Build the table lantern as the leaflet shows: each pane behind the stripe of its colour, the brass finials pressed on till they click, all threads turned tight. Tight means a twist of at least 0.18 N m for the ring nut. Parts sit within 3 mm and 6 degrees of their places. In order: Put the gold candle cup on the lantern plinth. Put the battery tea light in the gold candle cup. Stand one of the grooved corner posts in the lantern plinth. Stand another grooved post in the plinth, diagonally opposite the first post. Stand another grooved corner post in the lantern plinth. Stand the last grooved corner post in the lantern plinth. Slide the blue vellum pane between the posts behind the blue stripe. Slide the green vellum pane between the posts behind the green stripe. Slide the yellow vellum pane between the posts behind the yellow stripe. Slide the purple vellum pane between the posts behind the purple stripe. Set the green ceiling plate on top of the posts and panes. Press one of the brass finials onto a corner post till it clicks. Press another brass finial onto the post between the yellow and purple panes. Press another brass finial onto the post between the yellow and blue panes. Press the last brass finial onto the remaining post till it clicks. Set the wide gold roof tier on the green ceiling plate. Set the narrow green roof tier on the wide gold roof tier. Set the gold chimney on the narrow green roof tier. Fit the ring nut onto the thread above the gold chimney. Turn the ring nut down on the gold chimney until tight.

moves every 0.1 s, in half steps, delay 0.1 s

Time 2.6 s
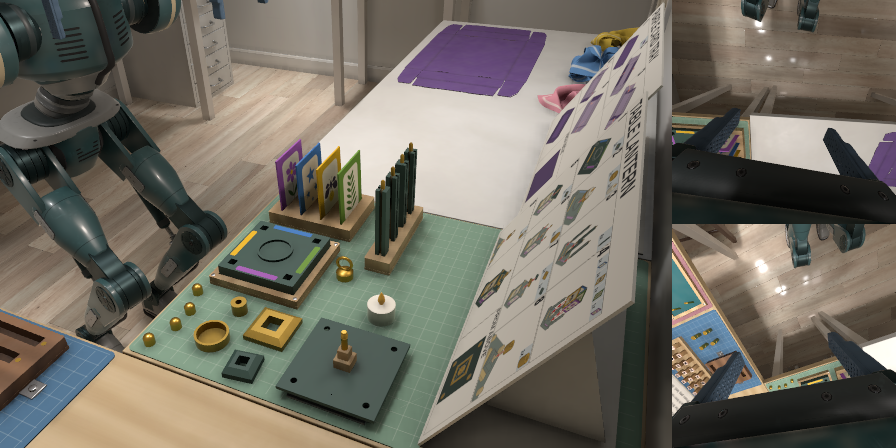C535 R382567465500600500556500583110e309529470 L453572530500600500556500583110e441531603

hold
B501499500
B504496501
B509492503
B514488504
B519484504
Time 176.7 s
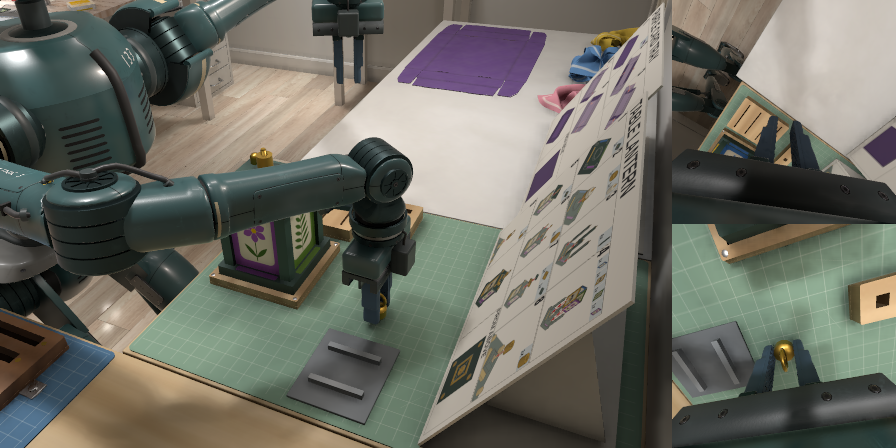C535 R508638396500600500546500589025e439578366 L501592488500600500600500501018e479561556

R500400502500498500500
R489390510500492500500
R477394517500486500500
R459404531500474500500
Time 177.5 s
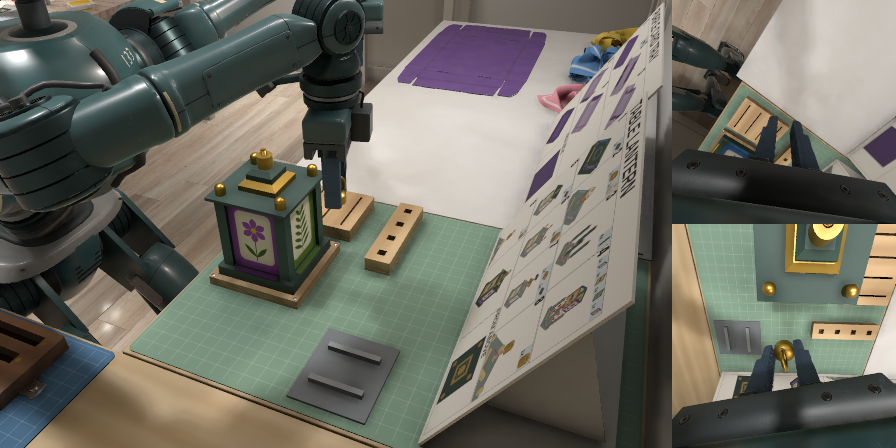C535 R493597408501600500513500599025e434559365 L501592488500600500600500501018e479561556

R422448563500448502500e485468500
R424452563500448502500e490468508
R430460557500454502500e487468509
R454488536502470500500e490476506
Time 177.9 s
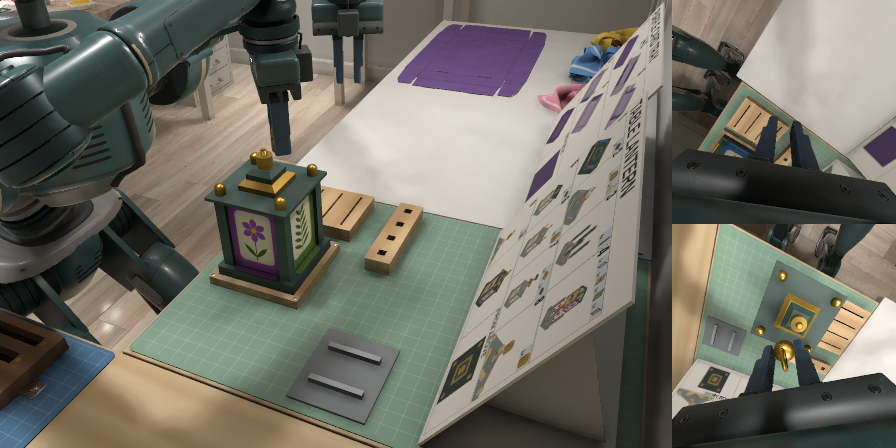C535 R476586421501600499474501597025e431552364 L501592488500600500600500501018e479561556

R479510517502486500500e492488498
R495514505e497496497
hold
hold
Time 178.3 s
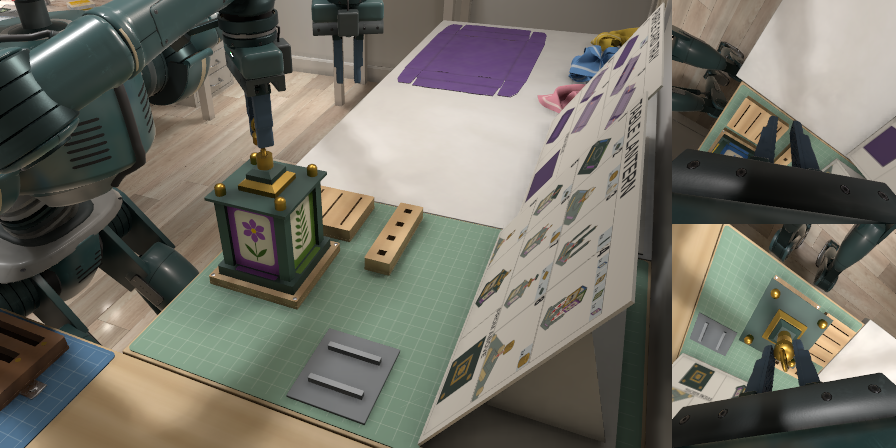C535 R472587424500600500465500594025e429549365 L501592488500600500600500501018e479561556

hold
R500502500
R500506500
R498508500
R498508500
R500508500
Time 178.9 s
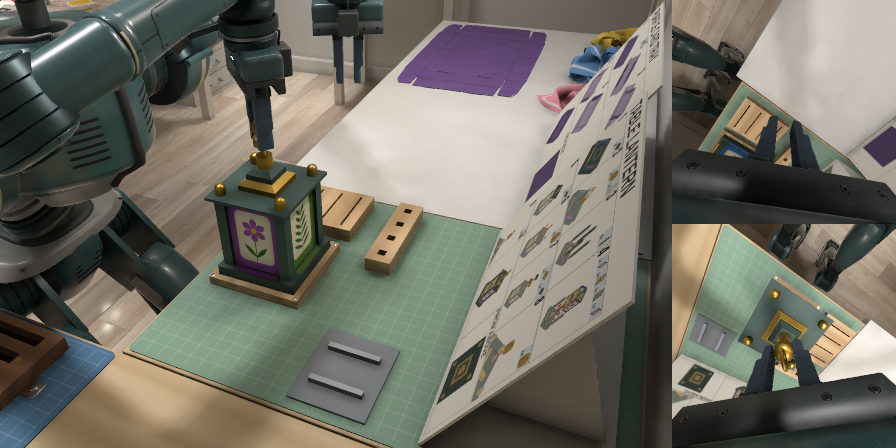C535 R472588424500600500465500594025e429549364 L501592488500600500600500501018e479561556

R500510500
R500510500
R500508500
R500506500
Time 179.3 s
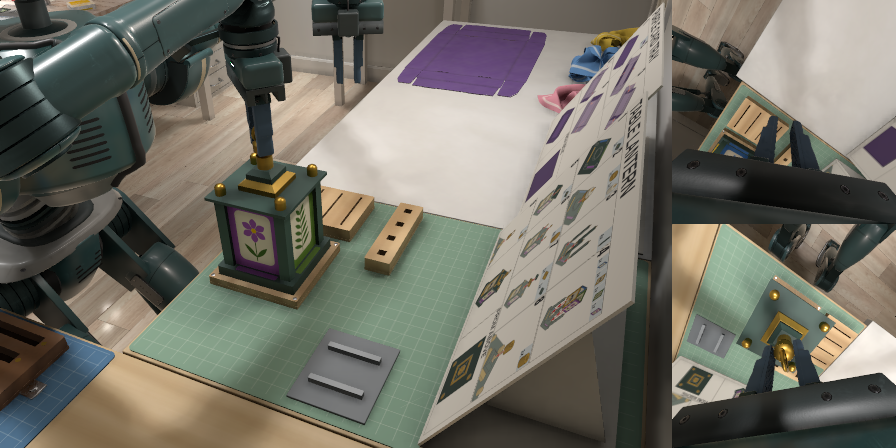C535 R471590424500600500465500594025e429550364 L501592488500600500600500501018e479561556

hold
hold
R500504500500524500500
R500504500500550500500
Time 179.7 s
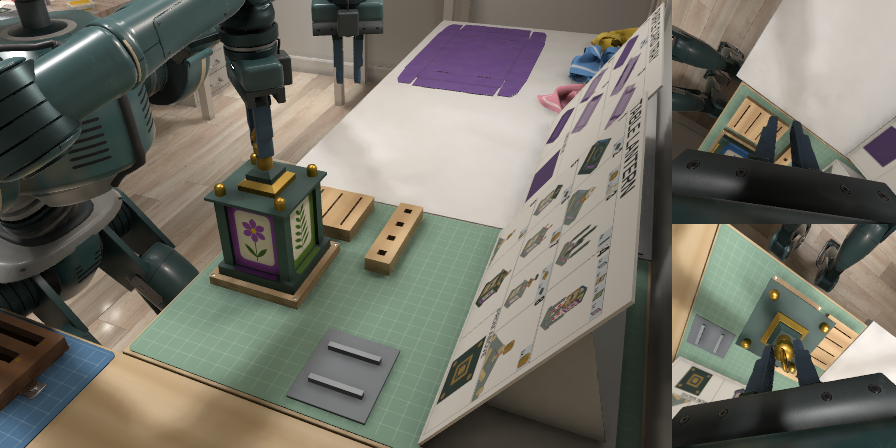C535 R471590424500600500467500594025e429550364 L501592488500600500600500501018e479561556

R500504500500578500500
R500504500500598502500e486476505
R500504500500608502500
R500504500500610500500
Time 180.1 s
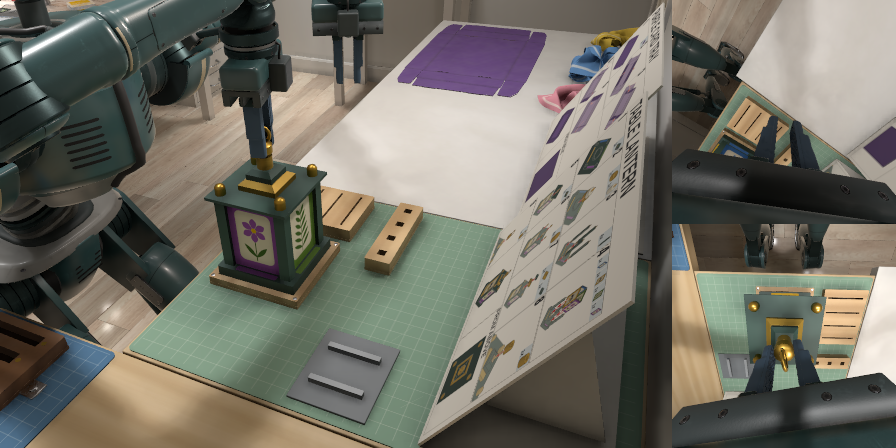C535 R471591425500600500528500596025e428547365 L501592488500600500600500501018e479561556

R500504500500610500500e484470506
R500504500500610500500
R500504500500610500500
R500504500500610500500e482470514
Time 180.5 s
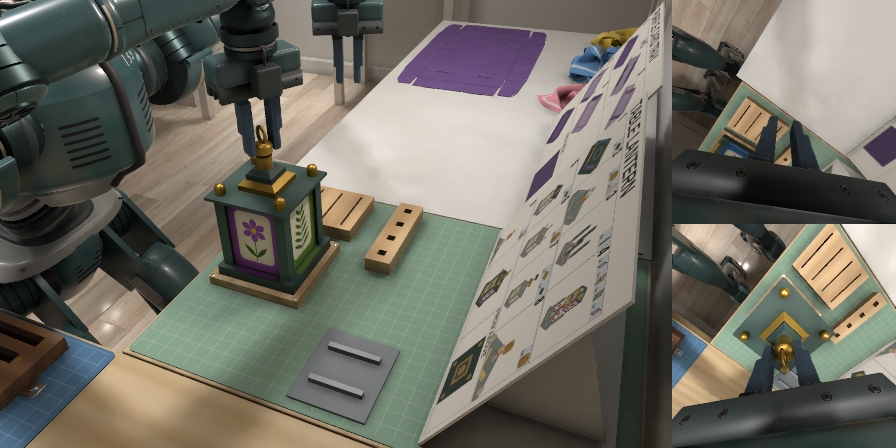C535 R471591425500600500589500545025e424540366 L501592488500600500600500501018e479561556

R500504500500612502500
R500504500500610502500e481468518
R500504500500610500500
R498504500500608500500
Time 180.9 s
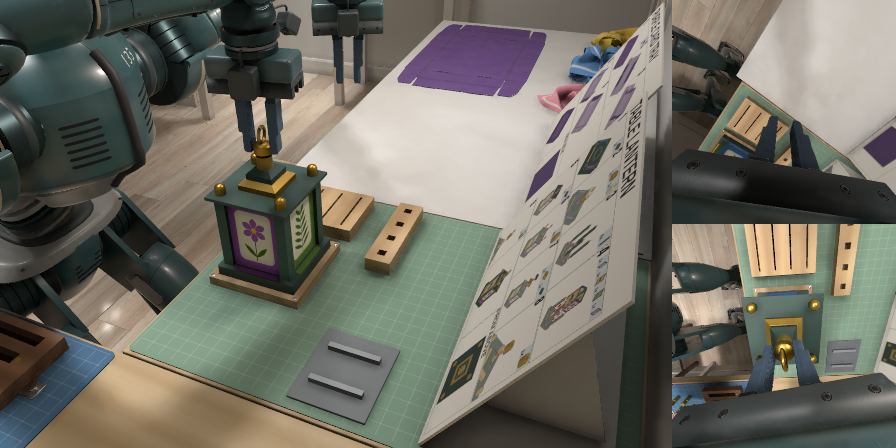C535 R472591425500600500593500464025e420534370 L501592488500600500600500501018e479561556

R500504498500610502500e480468524
R500504498500610502500
R500504500500612500500
R500504500500610500500e480468532
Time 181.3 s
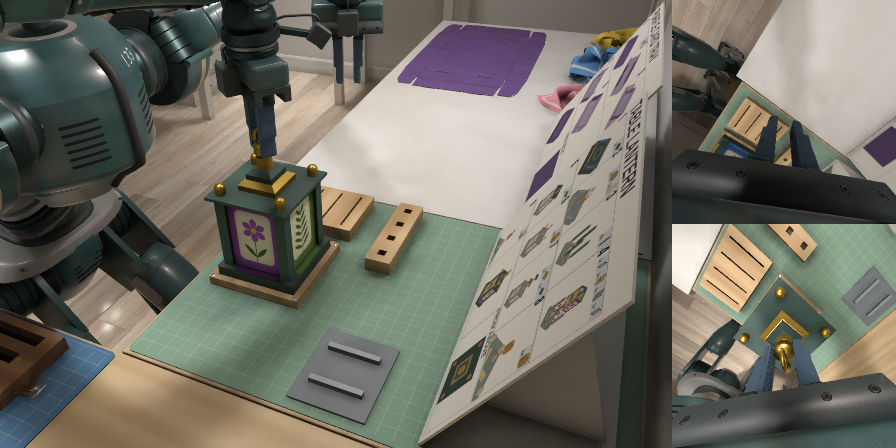C535 R472591425500600500547500412025e416527374 L501592488500600500600500501018e479561556

R500504500500612502500
R500504500500606502500
R500504498500580500500
R499504498500552500500
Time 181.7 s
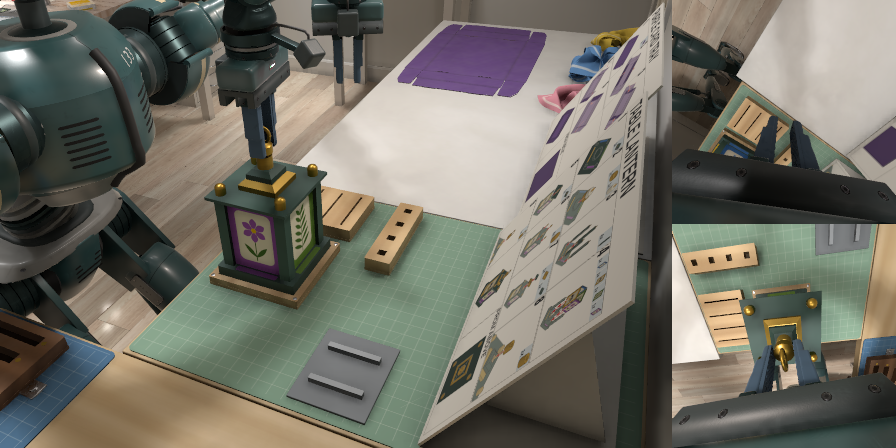C535 R472591425500600500461500408025e412521381 L501592488500600500600500501018e479561556

R500504500500538500500
R500504500500538500500e501500502
R500504500500536500500
R500504500500540500500e503504497
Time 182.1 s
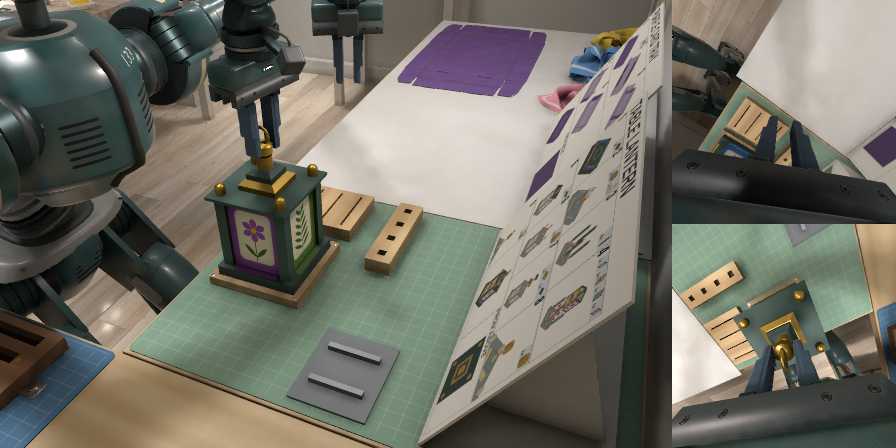C535 R472591425500600500435500424025e411519384 L501592488500600500600500501018e479561556

R500504500500568502500e502502500
R500504498500596500500e500500500
R498504500500606500500e500498502
R498504500500604502500e502500500
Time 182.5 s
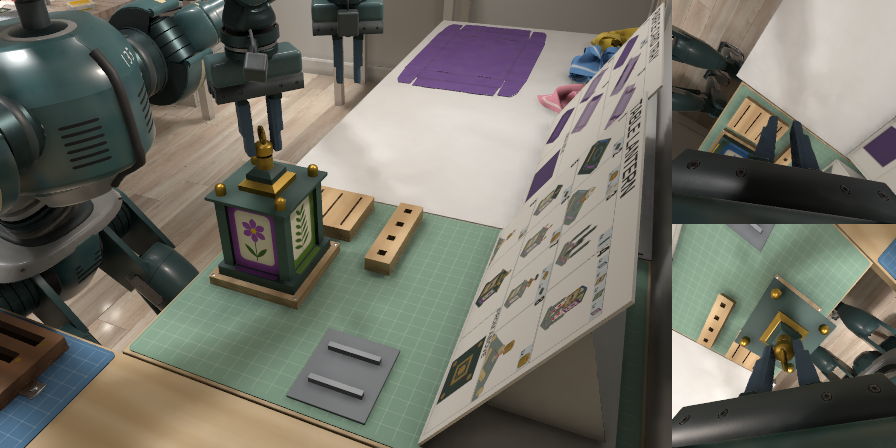C535 R472591424500600500408500461025e411519384 L501592488500600500600500501018e479561556

R500504500500586502500
R500504500500562500500
R500504500500534500500
R500504500
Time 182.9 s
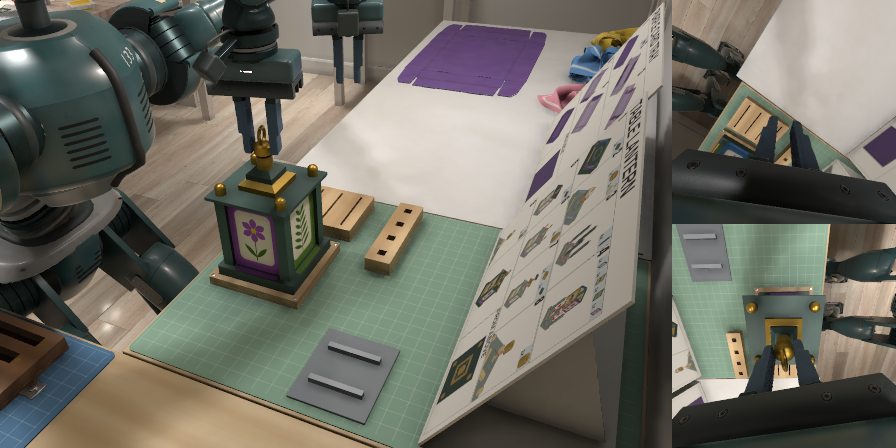C535 R472591424501600500403501526025e410518386 L501592488500600500600500501018e479561556

hold
hold
R500500500
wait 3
R500502500500476500510
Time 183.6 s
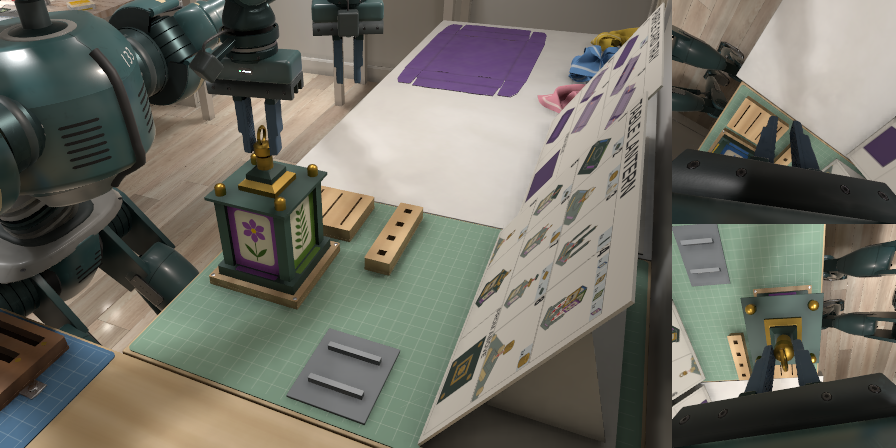C535 R472591425500600500404500527025e409518386 L501592488500600500600500501018e479561556

R500504500500446500500
R500504500500418500500
R500500500500398500500
R500500500500388500500
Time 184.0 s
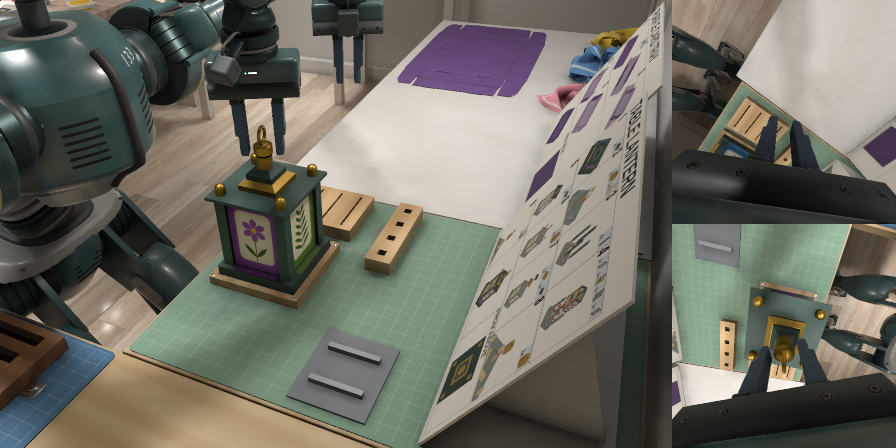C535 R472591424500600500400500491035e412520382 L501592488500600500600500501018e479561556

R500500498500388500500
R500500500500388500500e519530472
R500500500500386500500
R500500500500388500500
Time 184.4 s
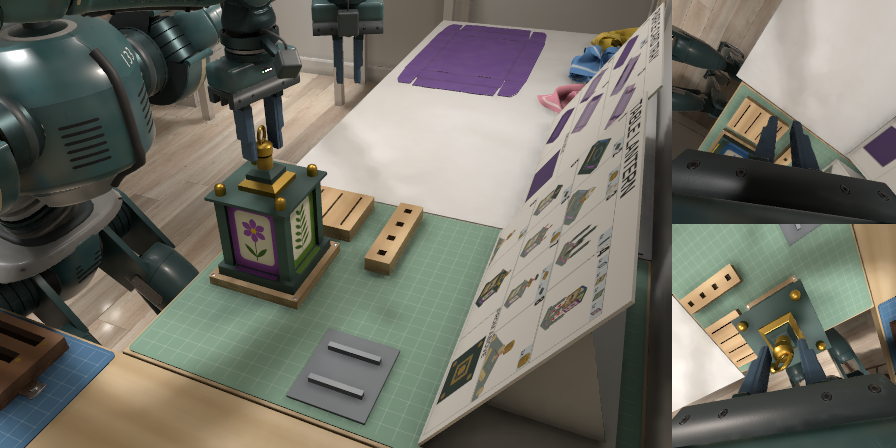C535 R472591424500600500442500419035e417528374 L501592488500600500600500501018e479561556

R500500500500386500500
R500500500500386500500e517530482
R500500500500386500500
R500500500500386500500
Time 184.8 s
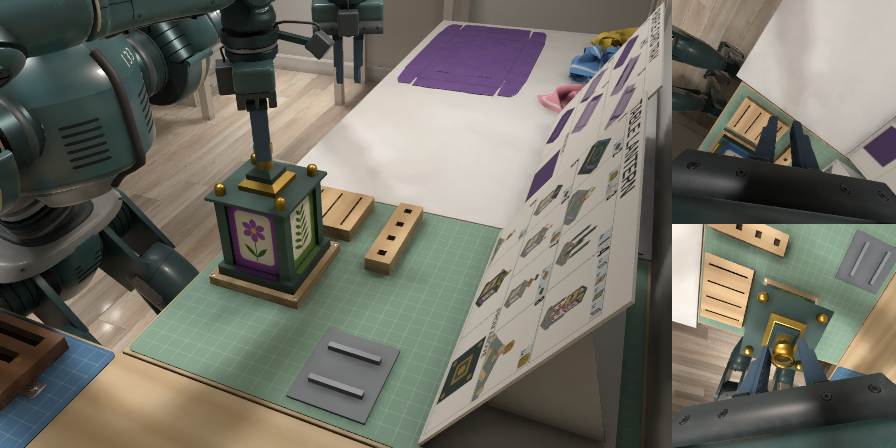C535 R472591424500600500524500403035e421535369 L501592488500600500600500501018e479561556

R500500500502386500500
R500500500502386500500e515526489
R500500500500386500500
R500500500500386500500
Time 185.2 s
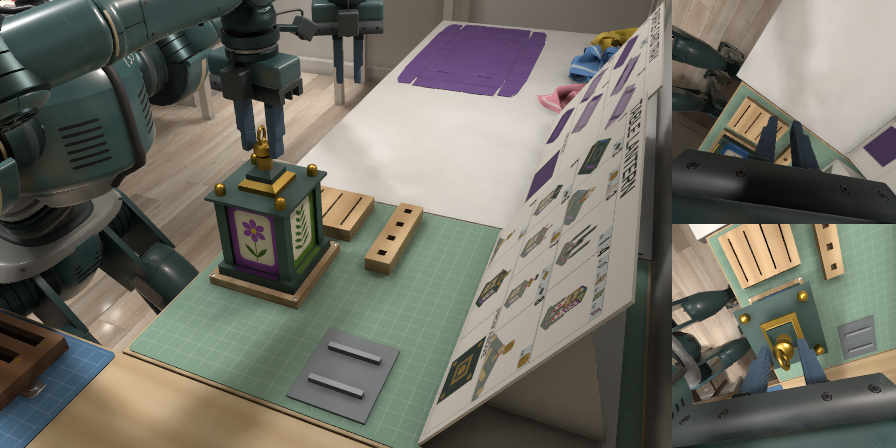C535 R472591424500600500589500455035e425542366 L501592488500600500600500501018e479561556

R500500500500388500500
R500500500500386500500
R500500502500386500500e511522497
R500500502500384500500
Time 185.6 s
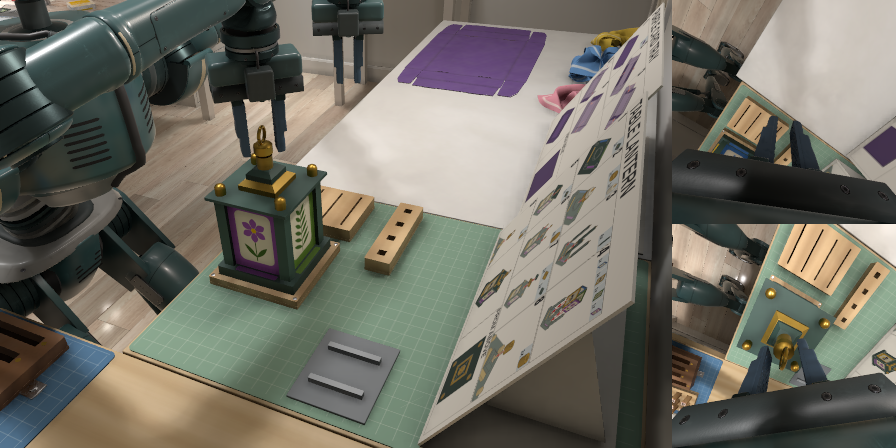C535 R472591424500600500593500538035e428549364 L501592488500600500600500501018e479561556

R500498500500384500500
R500500500500388500500e507514498
R500500500500386500500e500500500
R500500500500386500500
